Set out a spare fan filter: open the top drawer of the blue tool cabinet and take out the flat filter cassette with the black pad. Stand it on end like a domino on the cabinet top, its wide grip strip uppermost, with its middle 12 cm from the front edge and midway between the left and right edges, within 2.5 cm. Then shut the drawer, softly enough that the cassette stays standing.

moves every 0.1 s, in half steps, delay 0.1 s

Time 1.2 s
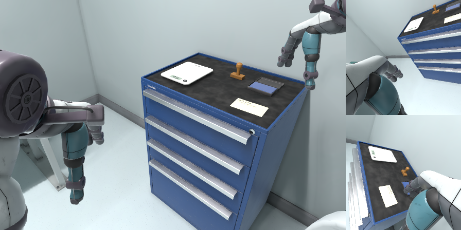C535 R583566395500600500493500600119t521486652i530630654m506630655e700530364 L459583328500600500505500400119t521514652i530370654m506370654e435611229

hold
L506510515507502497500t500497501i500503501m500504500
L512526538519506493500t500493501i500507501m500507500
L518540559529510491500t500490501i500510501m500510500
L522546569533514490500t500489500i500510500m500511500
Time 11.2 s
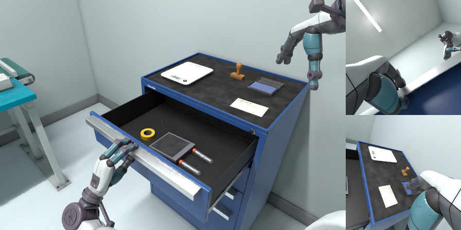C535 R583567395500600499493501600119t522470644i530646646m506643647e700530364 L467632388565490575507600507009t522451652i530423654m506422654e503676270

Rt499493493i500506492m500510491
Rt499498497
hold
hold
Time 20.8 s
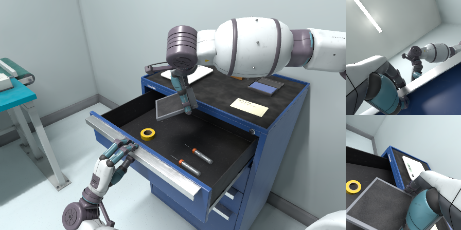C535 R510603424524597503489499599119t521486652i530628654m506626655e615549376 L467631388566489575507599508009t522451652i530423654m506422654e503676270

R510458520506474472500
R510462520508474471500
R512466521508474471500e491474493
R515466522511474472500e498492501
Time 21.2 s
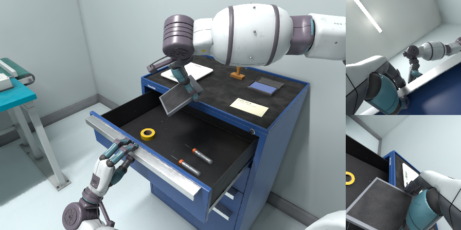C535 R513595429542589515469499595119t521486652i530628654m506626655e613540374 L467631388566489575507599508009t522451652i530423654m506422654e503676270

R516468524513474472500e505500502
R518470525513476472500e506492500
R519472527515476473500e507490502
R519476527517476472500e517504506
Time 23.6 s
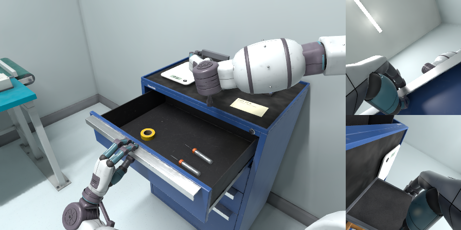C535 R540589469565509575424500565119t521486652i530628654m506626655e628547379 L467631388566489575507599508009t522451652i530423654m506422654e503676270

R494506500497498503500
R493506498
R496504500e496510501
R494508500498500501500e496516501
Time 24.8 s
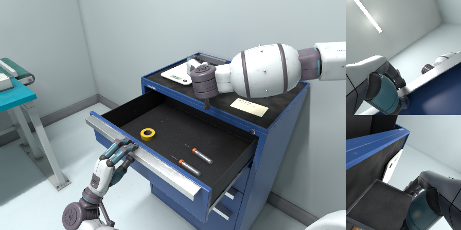C535 R537594469564512576424500565119t521485651i530627654m506625655e627551379 L467631388566489575507599508009t522451652i530423654m506422654e503676270

R502510499e496496500
R500498500e502496499 L500500500500500500500
Rt504518505i500493502m500495500
hold
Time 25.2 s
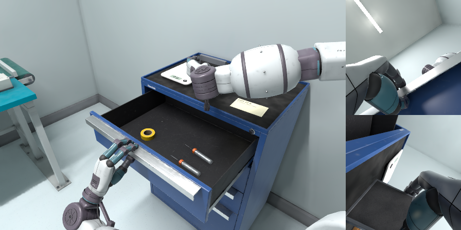C535 R537594469564512576424500565119t520485651i529627654m507625655e627551379 L467632388566488575508599509009t522451652i530423654m506422654e503676270

hold
R500500500
hold
Rt500510503i500497501m500498500
Rt500501500i500500501m500499500
Rt500499500i500501500m500501500
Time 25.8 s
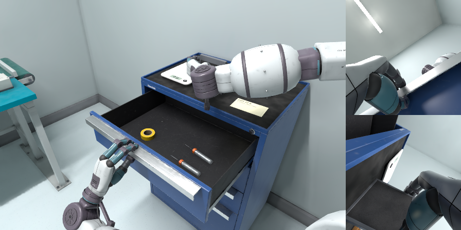C535 R538594469564512575424500565119t522484651i529627654m506625654e627551379 L467631388566489575507599509009t522451652i530423654m506422654e503676270

hold
Rt500499500i500501500m500501500
Rt500499500i500501500m500501500
Rt500495498i500504498m500505500
Rt500494497i500508496m500510497
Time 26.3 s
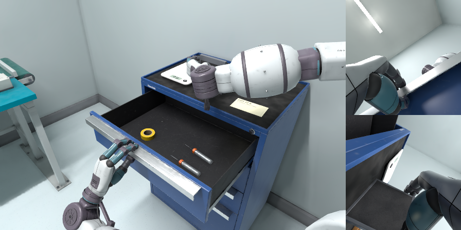C535 R538594469564512576424500565119t521482650i529629654m506627654e627551379 L467631388566489575507599509009t522451652i530423654m506422654e503676270

Rt500492495i501512493m500513494
Rm500510494
Rt500498497
Rt503499499
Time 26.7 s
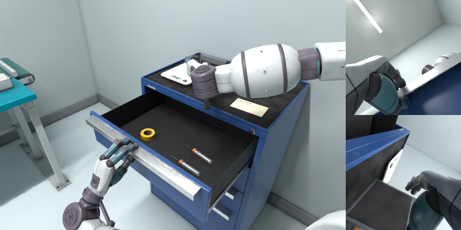C535 R538594469564512576424500565119t521475646i530639648m506639649e627551379 L467631388566489575507599509009t522451652i530423654m506422654e503676270

hold
Rt503500500
R497500493t498501500
R488500481
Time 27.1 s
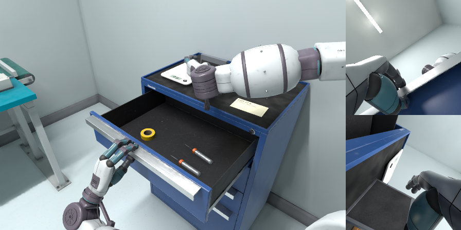C535 R538594469564512576424500565119t524474645i530641647m506641648e627551379 L467631388566489575507599509009t522451652i530423654m506422654e503676270

R475496467 L506500504
R463492454 L515500518
R453488443 L530498534
R445480435 L541498546
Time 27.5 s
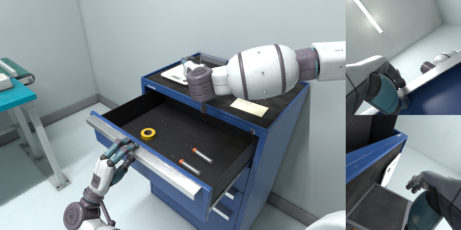C535 R532593462564512576424500565119t522475646i530641647m506641648e622549378 L469632390566489574507599509009t522451652i530423654m506422654e504676272

R445470433 L551498556
R445460435 L559498565
R454454447 L567498575
R465454458 L574498583
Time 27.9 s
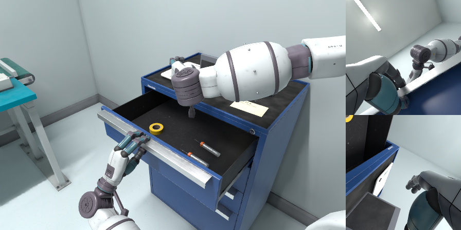C535 R522587450564512576424500565119t522475646i530641647m506641648e615546376 L478631399566488574508599509009t522451652i530423654m506422654e508677278

R477466472 L580498587
L581498589
R499496498 L580498587
L577496584
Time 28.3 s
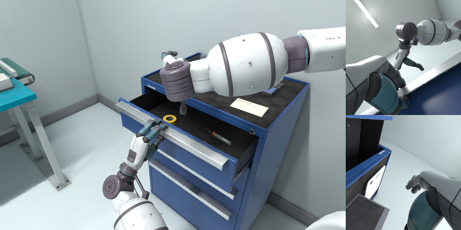C535 R516580443564512576424500565119t522475646i530641647m506641648e611542373 L493631416566488574508599509008t522451652i530423654m506422654e516676290

L572496577
R500500500 L562496568
L554496557
L543496546
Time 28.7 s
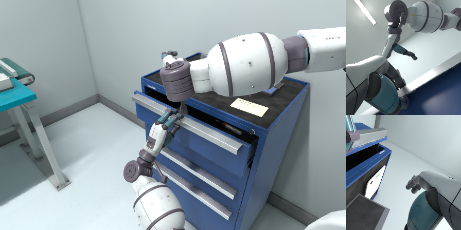C535 R516580443564512575424500565119t522475646i530641647m506641648e611542373 L508631434566488574508599509008t522451652i530423654m506423654e525672303

L535496536
L528496528
L520496518
L513496512
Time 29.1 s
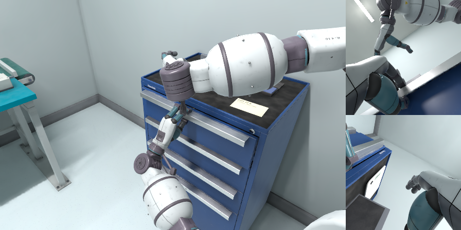C535 R516580443564512575424500565119t522475646i530641647m506641648e611542373 L514631441566488575508599509008t521451652i530423654m506423654e527671307

L508496505
L506496504
L505496502
L505496502
